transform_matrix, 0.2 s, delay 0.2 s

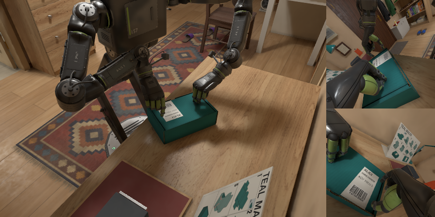R 362 -139 103, 4 -1 -100, 97 -25 4, 40, tips 15 9 124, 15 84 125, 7 44 74, -10 40 66, -21 39 60. L 422 28 85, -6 -23 -97, 22 95 -24, 0, tips 16 -47 120, 26 -51 126, 5 -41 121, -10 -41 60, -21 -41 54. Base. Camera 936 -594 752, -57 48 -67, 66 75 -3
right matrix: 0.255 0.966 0.035 0.362 0.967 -0.255 -0.007 -0.139 0.002 0.036 -0.999 0.103; gripper: 0.040; thumb: 0.015 0.009 0.124; index: 0.015 0.084 0.125; middle: 0.007 0.044 0.074; ring: -0.010 0.040 0.066; little: -0.021 0.039 0.060
left matrix: -0.973 0.223 -0.055 0.422 0.230 0.945 -0.231 0.028 0.000 -0.238 -0.971 0.085; gripper: 0.000; thumb: 0.016 -0.047 0.120; index: 0.026 -0.051 0.126; middle: 0.005 -0.041 0.121; ring: -0.010 -0.041 0.060; little: -0.021 -0.041 0.054
base: 0.000 0.000 0.000

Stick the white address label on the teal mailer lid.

right matrix: 0.255 0.966 0.039 0.362 0.967 -0.255 -0.003 -0.140 0.007 0.039 -0.999 0.097; index: 0.015 0.085 0.125; little: -0.021 0.038 0.059
left matrix: -0.973 0.223 -0.051 0.421 0.229 0.948 -0.223 0.028 -0.001 -0.229 -0.973 0.079; thumb: 0.013 -0.042 0.121; index: 0.026 -0.052 0.127; middle: 0.004 -0.049 0.125
